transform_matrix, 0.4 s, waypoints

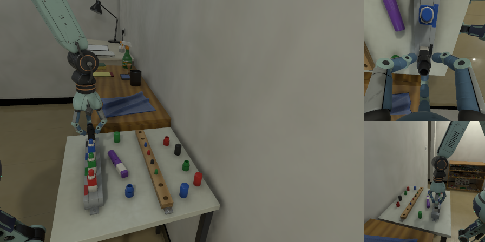R 337 122 101, 0 0 -100, -90 44 0, 34, tips 0 -25 147, 22 13 146, -22 13 147. Base. Camera 375 -611 519, 36 81 -46, 93 -35 11
matrix: -0.436 -0.900 0.000 0.337 -0.900 0.436 0.003 0.122 -0.002 0.002 -1.000 0.101; gripper: 0.034; thumb: 0.000 -0.025 0.147; index: 0.022 0.013 0.146; middle: -0.022 0.013 0.147
base: 0.000 0.000 0.000

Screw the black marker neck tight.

matrix: -0.441 -0.898 0.000 0.338 -0.898 0.441 0.003 0.122 -0.003 0.001 -1.000 0.100; gripper: 0.024; thumb: 0.000 -0.020 0.147; index: 0.018 0.011 0.146; middle: -0.017 0.010 0.147
base: 0.000 -0.001 -0.001
